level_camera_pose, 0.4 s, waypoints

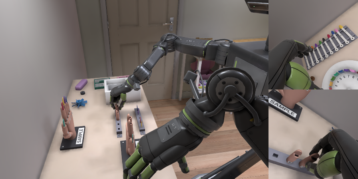R -103 538 811, -12 99 -1, -99 -12 3, 3, tips 15 34 124, 16 61 125, 7 43 72, -10 40 63, -21 40 58. L 39 339 265, 0 100 0, 99 0 13, 96, tips 15 12 123, 21 -106 124, 4 -106 125, -13 -107 122, -28 -104 102. Base. Camera 609, -1 47 88, 100 3 0
R474634453488599499401488503003t500500500i500500500m500500500r500500500l500500500 L510585316500600500599500513096t500500500i500500500m500500500r500500500l500500500 B500500500

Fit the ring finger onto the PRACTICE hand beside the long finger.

R474623453488599499401488503000t501512496i501489497m500500495r500500495l500500497
